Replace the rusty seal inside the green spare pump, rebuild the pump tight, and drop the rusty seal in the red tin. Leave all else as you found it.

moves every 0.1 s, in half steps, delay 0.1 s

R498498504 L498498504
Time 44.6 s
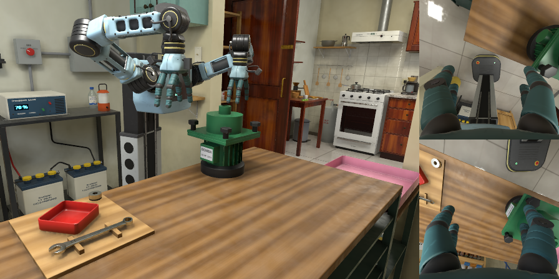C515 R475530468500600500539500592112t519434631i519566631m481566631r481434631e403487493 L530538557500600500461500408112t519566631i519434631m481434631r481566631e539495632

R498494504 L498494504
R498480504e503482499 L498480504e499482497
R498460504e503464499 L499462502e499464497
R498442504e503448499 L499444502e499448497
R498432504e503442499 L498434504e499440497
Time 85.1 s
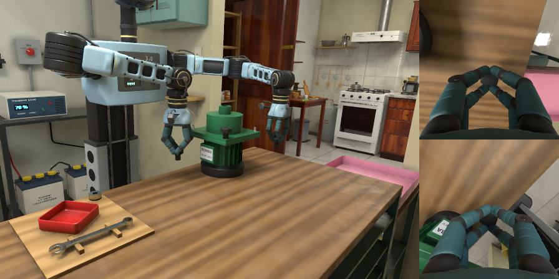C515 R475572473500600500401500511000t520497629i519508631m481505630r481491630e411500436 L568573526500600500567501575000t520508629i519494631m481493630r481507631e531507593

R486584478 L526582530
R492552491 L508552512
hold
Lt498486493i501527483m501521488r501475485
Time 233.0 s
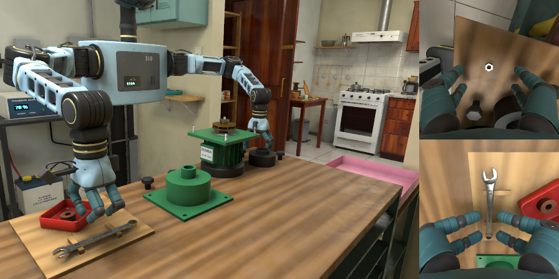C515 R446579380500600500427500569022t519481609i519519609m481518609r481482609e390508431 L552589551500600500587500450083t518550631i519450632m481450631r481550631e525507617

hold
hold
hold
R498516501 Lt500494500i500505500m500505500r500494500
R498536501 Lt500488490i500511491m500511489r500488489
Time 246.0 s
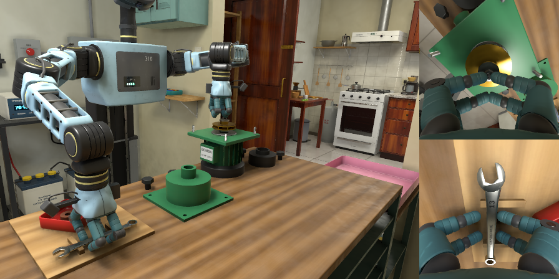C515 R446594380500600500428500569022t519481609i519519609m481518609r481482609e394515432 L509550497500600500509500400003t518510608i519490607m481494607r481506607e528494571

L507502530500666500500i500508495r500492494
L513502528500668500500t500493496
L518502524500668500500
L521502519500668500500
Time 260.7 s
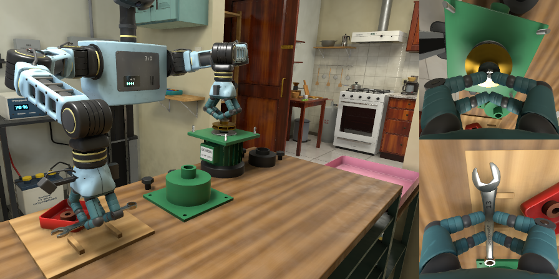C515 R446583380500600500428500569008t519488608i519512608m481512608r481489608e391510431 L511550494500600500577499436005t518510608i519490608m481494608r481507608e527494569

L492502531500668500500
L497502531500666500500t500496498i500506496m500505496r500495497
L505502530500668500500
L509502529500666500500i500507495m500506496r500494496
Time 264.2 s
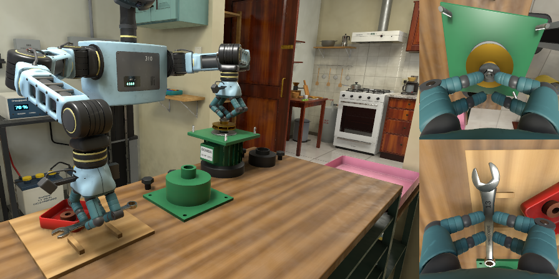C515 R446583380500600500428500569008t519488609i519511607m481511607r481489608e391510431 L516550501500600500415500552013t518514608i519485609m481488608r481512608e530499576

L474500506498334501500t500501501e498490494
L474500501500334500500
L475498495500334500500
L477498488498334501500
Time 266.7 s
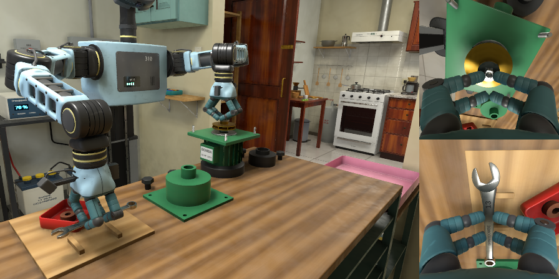C515 R446583380500600500428500569008t519488609i519512607m481511607r481489608e391510431 L511550493500600500587500451010t518513609i519487609m481493609r481508609e527494568

L498500504500510500500t500496498i500506497m500502497r500498497
L494498508500548500500r500498497
L489500515500592500500
L486500520500632500500i500503499e505506512
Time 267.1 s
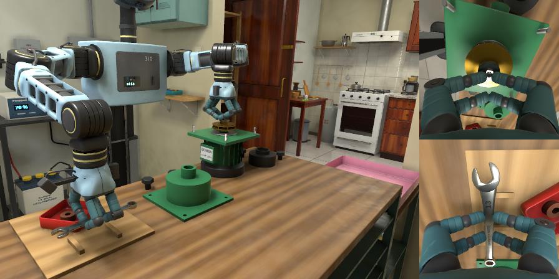C515 R446583380500600500428500569008t519488609i519512607m481511607r481489608e391510431 L511550493500600500581500441005t518510608i519489608m481493608r481507608e527494568

L488502526500652500500t500498499i500504498m500503498r500497498e506506516
L492502528500662500500t500497499e506506516
L499502530500664500500e507508520
Rt500511491m500485489r500516485 L503502529501666502500i500506497m500504497r500496497
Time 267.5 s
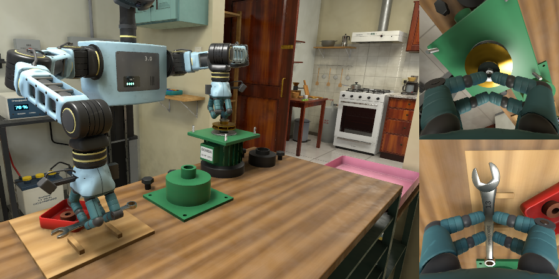C515 R446583380500600500428500569008t519488609i519512607m481511607r481489608e391510431 L509550496501600500514500401005t518510608i519489608m481494608r481506608e528495570

L510502528501666502500
L515502524501666502500t500496498i500507495m500506496r500494496
L520502520500666500500
L524502516500666500500t500495497i500509494m500507495
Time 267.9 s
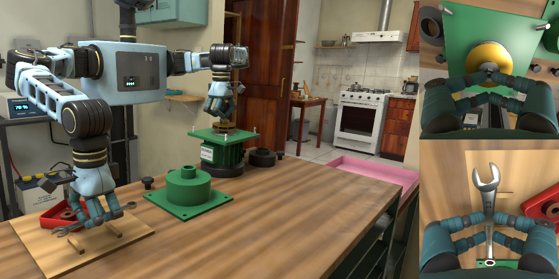C515 R446583380500600500428500569008t519488608i519512607m481512608r481489608e391510431 L510550500500600500432500427004t518510608i519489608m481494607r481506607e529497574

L526502512500666500500r500493495
L528502505500666500500e502506509
L527502498500666500500t500494496i500510493m500508494r500492494e500502500
L525502492500664500500
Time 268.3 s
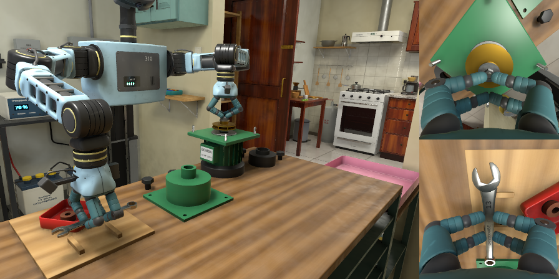C515 R446583380500600500428500569008t519488608i519512607m481512608r481489608e391510431 L514550502500600499400500508004t518510608i519490608m481495607r481506607e530499577

L522502489502652499500
L515502490502610499500
L508502494502564499500
hold
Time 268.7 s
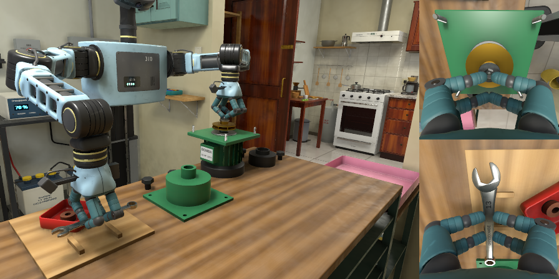C515 R446583380500600500428500569008t519488608i519512607m481512608r481489608e391511431 L517550500500600500432500574004t519510608i519490608m481495607r481505607e529499576

hold
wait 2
L500500503500500500500
hold
hold
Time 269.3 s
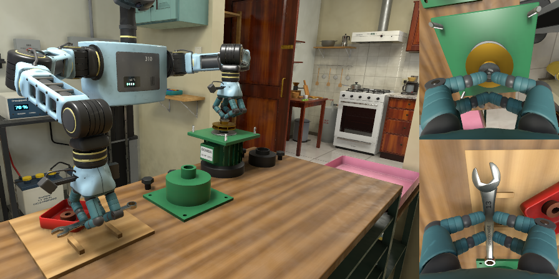C515 R446583380500600500428500569008t519488608i519512607m481512608r481489608e391511431 L517550500500600500438500579004t519510608i519490608m481495607r481505607e529499576

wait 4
Lm500507494r500493494
Lm500506495r500494495
R506494513500488500500 Lt500497499i500505497m500502498r500498498
R517486530500470500500 Lt500501500i500499500m500497500r500503500
R538474557500438500500 Lt500503500i500497500m500495500r500505500
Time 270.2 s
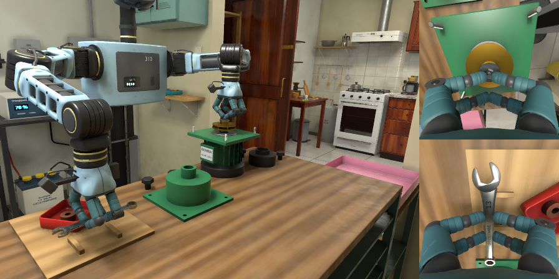C515 R446583381500600500426500568008t519488608i519512607m481512608r481489608e391511431 L517550500500600500438500578004t519510608i519490608m481494607r481506607e529499576

R560462586500404500500 Lt500505500i500495500m500493500r500507500
R578454610500376500500 L501486504t500506501i500494501m500491501r500509501
R589448626500358500500 L502466506i500497500
R594444633500350500500 L527466519500494500500t500502500i500498500m500495501r500505501
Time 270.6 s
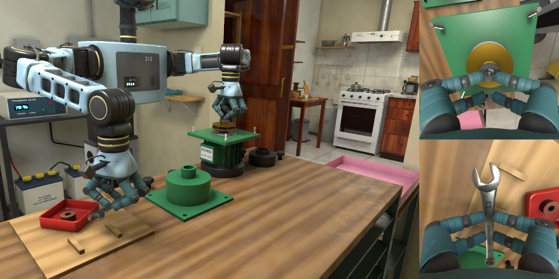C515 R455578393500600500403500524008t519488608i519512607m481512608r481489608e390508431 L517550500500600500438500579014t518515609i519485609m481486608r481514608e529499576

R594444635500346500500 L565488539500488500500r500502501
R594444635500346500500e555478509 L600520559500482500500m500499501
R595444637500344500500e567474511 L623546571500478500500t500500501
R595444637500344500500 L630560576500476500500
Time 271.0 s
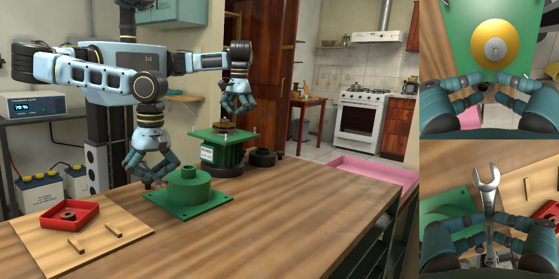C515 R470570413500600500417500445008t519488608i519512607m481512608r481489608e395505431 L527548505500600500433500575016t518516608i519484609m481483609r481517609e530499581

R594444635500346500500 L631566577499476498500m500501500r500499500
R594444635500346500500 L614560569499480498500
R593444634501346502500 L590548557500484497500
R593444634501346502500 L559532539
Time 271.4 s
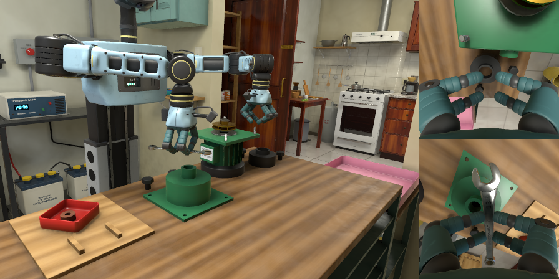C515 R485561434500600499485499401008t519488608i519512607m481512608r481489607e406502434 L547558516499600499425500566016t518516609i519484609m481484609r481516609e531503591

R593444631500346500500 L532516522502494499500
R591446632502346499500
R591446632502346499500
R587454628502352499500i500484488m500484487
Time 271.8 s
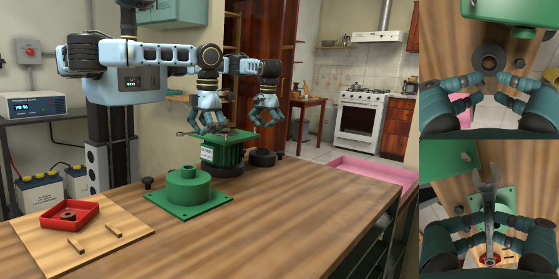C515 R500553454500600499563500422008t519488608i519512607m481512608r481489607e422499442 L553561520499600500422499563016t518516609i519484609m481484609r481516609e531505594

R581466620500362500500
R562492592500394500500
R535518557499434498500
R512530524
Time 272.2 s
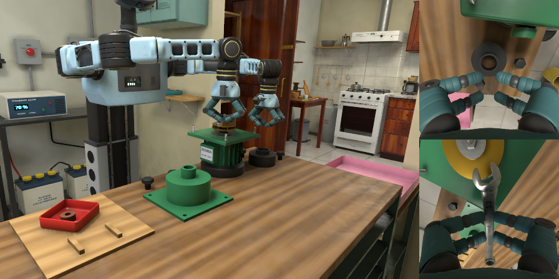C515 R513548472499600500598501481008t519488608i519512608m481512608r481489607e437497454 L553561520500600500422500563016t518516609i519484609m481484609r481516609e531505594

L495498497
hold
R497502500502500499500
hold
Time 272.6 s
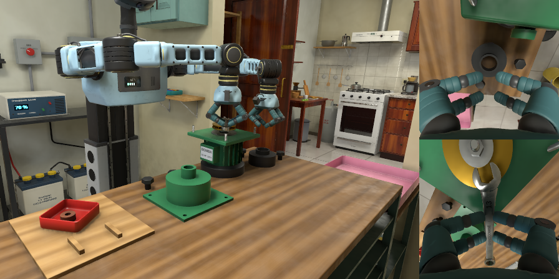C515 R514552473500600499599500490008t519488608i519512608m481512608r481489607e439499456 L553561520500600500422500563016t518516609i519484609m481484609r481516609e531505594

hold
hold
hold
hold
hold
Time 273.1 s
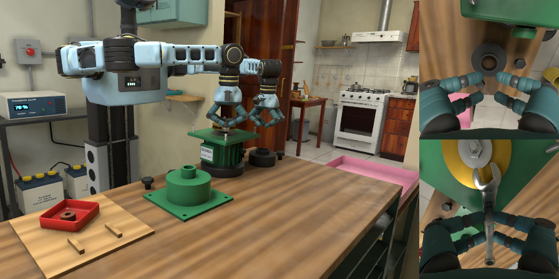C515 R514552474500600500599500489008t519488608i519512608m481512608r481489607e439499456 L553561520500600500422500563016t518516609i519484609m481484609r481516609e531505594

R494498500
R495500497 L495498497
R493500495
hold
hold
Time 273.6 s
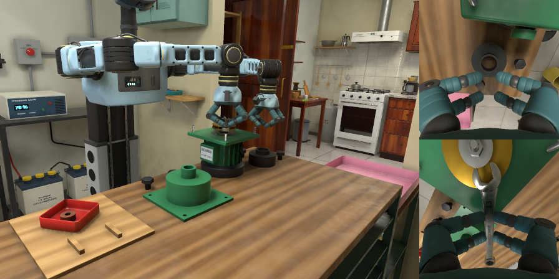C515 R514552473500600500599500489008t519488608i519512608m481512608r481489607e439499456 L553561520500600500422500563016t518516609i519484609m481484609r481516609e531505593

hold
L496498501
hold
Li500500501r500500501
Rt500510493i500484486 Lt500504506i500496507m500496507r500505507
Lt500518517i500481518m500481518r500519518
Lt500535521i500463522m500463522r500537522
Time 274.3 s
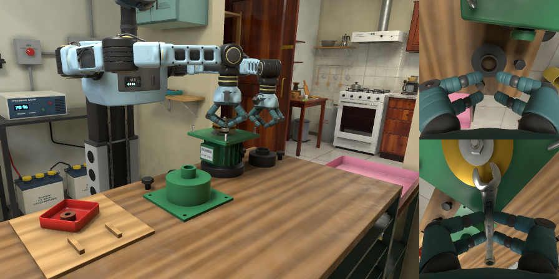C515 R514552473500600500599500489008t519488608i519512608m481512608r481489607e439499456 L553561520500600500422500563018t519517611i519483610m481483610r481517610e531505593

Lt500541516i500456516m500456516r500544516
Lt500533506i500468508m500468508r500532508
Li500480500m500480500r500520500
hold
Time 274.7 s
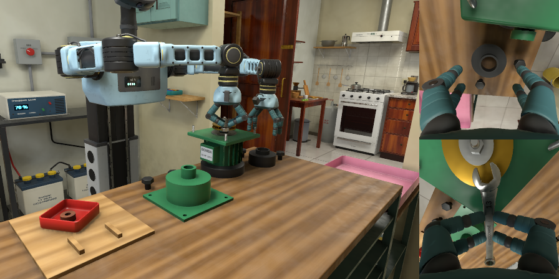C515 R514552473500600500599500489008t519488608i519512608m481512608r481489607e439499456 L553561520500600500422500563100t518559632i519443632m481443632r481558632e531505593

Li500496499m500496499
R498498501500498500500 L497498500499498498500t500496500i500504500m500504500r500496500
R507500505500484500500 L497492500499484498500t500488500i500512500m500512500r500488500
R519502510500468500500 L497486500499464498500
